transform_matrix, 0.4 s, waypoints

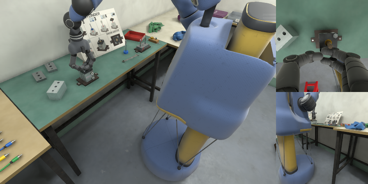R 588 272 908, 0 0 -100, -27 -96 0, 0, tips 0 -8 156, 15 7 158, -15 6 158. Base. Camera -19 752 1420, 33 -64 -69, -87 -49 4
matrix: 0.964 -0.266 0.003 0.588 -0.266 -0.964 0.003 0.272 0.002 -0.004 -1.000 0.908; gripper: 0.000; thumb: 0.000 -0.008 0.156; index: 0.015 0.007 0.158; middle: -0.015 0.006 0.158
base: 0.000 0.000 0.000

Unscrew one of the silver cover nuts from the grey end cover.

matrix: 0.786 -0.619 0.003 0.589 -0.619 -0.786 0.002 0.275 0.001 -0.003 -1.000 0.904; gripper: 0.013; thumb: 0.000 -0.018 0.158; index: 0.015 0.017 0.160; middle: -0.015 0.017 0.160
